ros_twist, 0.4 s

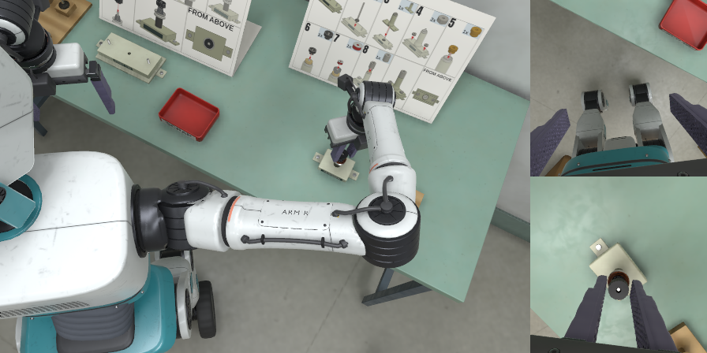R 234 -600 85, 0 0 -100, 15 -99 0, 31. L 302 -38 285, 0 0 -100, 0 -100 0, 128. Base. Camera -147 -298 1044, 34 -10 -94, -14 -99 6

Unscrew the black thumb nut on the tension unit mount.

right_twist: {linear: {x: 0.000, y: 0.001, z: 0.000}, angular: {x: 0.00, y: 0.00, z: -0.02}}
right_gripper: {position: 0.020}
left_twist: {linear: {x: 0.000, y: 0.000, z: 0.000}, angular: {x: 0.00, y: 0.00, z: 0.00}}
left_gripper: {position: 0.128}
cmd_vel: {linear: {x: 0.000, y: 0.000}, angular: {z: 0.000}}
